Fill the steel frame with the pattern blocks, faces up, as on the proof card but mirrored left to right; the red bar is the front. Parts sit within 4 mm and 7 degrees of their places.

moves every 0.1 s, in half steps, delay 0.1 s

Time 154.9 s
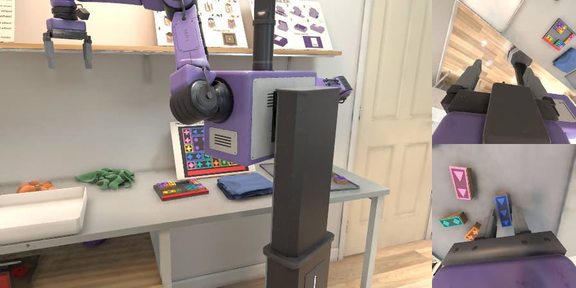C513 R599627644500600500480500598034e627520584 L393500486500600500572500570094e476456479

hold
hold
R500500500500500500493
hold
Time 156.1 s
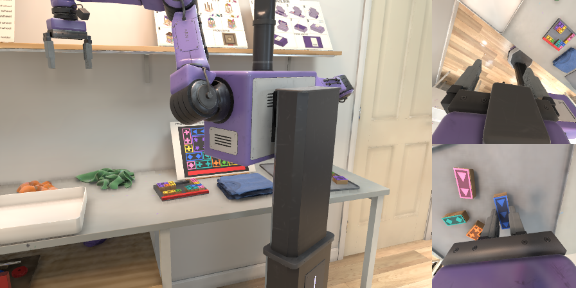C513 R597620643500600501480499598024e629518581 L393500486500600500572500570094e476456479

R417422464e508476488
R393438452498494501500
R376456448497494499500
R368474443497492499500
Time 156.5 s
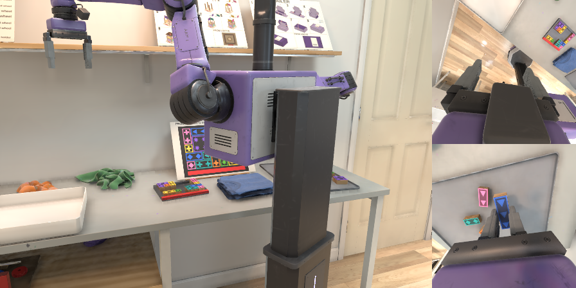C513 R583610637500600500478500597024e630515580 L393500485500600500572500570094e476456479

R363486442
R362494441500494500500
R361496441501494502500
R361498441501492502500
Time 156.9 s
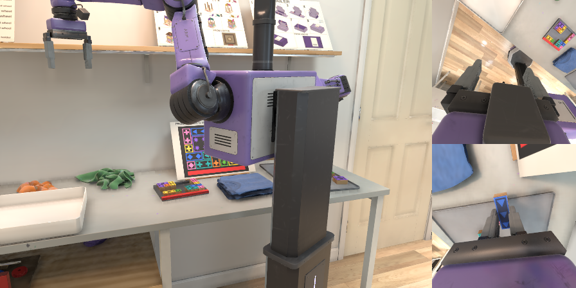C513 R562608629501600500474500597024e626520586 L393500485500600500572500570094e476456479

R361500441501492502500
R361500441500492500500
R362500439500494500500e422560546
R362498441500494500500
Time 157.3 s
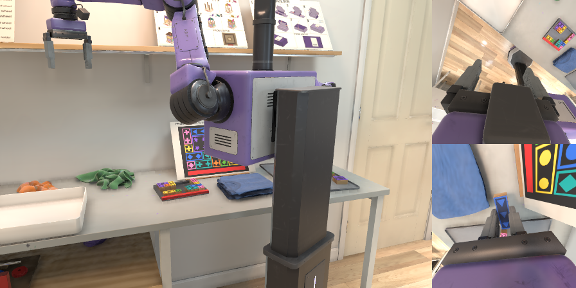C513 R540608620500600500470500596024e615528593 L393500485500600500572500570094e476456479

R362500441501494502500
R362500441501494502500
R361500441501492502500
R360498439e380550524
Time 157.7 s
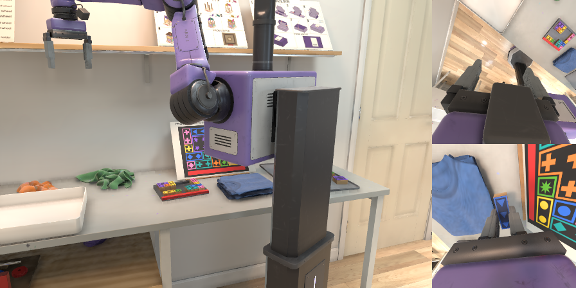C513 R519608611500600500467500595024e600537600 L393500485500600500572500570094e476456479

R361498441500492500500
R362498439
R362500441501492502500
R362498441501492502500
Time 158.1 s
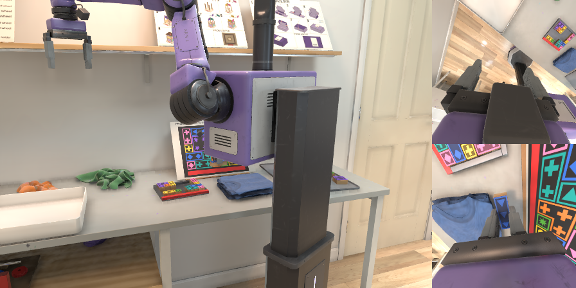C513 R497608603501600500464500593024e580543602 L393500486500600500572500570094e476456479

R362500441
R368504443501494502500e369520474
R375512446501494502500
R393524452501494502500
